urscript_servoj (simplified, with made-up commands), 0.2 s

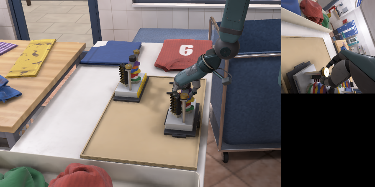R joints 48 28 144 -35 -31, 332 -312 166, -12 -33 -93, 91 -40 3, 19, tips 14 23 124, 15 71 125, 6 43 74. Torso joints 764. Base. Camera 932 547 805, -38 -77 -52, -88 48 -5
servoj([0.8409, 0.4961, 2.5051, -0.6129, -0.5436])
rq_move(206)
set_thumb([0.014, 0.023, 0.124])
set_index([0.015, 0.071, 0.125])
set_middle([0.006, 0.043, 0.074])
set_torso([0.764])
set_base([0.000, 0.000, 0.0000])

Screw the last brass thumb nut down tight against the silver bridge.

servoj([0.8341, 0.4957, 2.5074, -0.6147, -0.5449])
rq_move(255)
set_thumb([0.015, 0.034, 0.124])
set_index([0.016, 0.060, 0.125])
set_middle([0.006, 0.044, 0.074])
set_base([0.000, 0.000, 0.0003])
